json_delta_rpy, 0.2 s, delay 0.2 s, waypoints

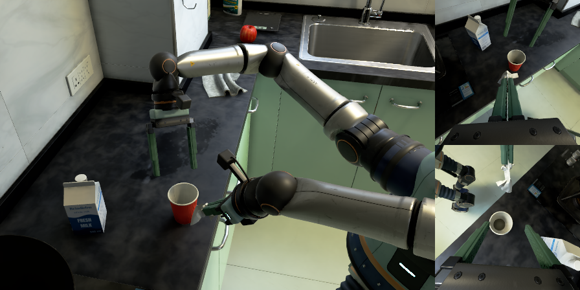R 415 -449 157, 19 46 -87, 98 -14 14, 80. L 421 -286 171, 12 -68 -73, -96 -26 9, 2. Camera 705 174 782, -42 -65 -63, -84 55 0

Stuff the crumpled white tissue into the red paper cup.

{"right": {"position": {"x": -28.9, "y": -27.8, "z": -19.6}, "rotation": {"roll": 12.8, "pitch": -2.0, "yaw": -9.4}}, "left": {"position": {"x": -23.4, "y": 31.4, "z": 10.7}, "rotation": {"roll": 9.4, "pitch": 4.4, "yaw": 3.7}, "grip": 0.00}}
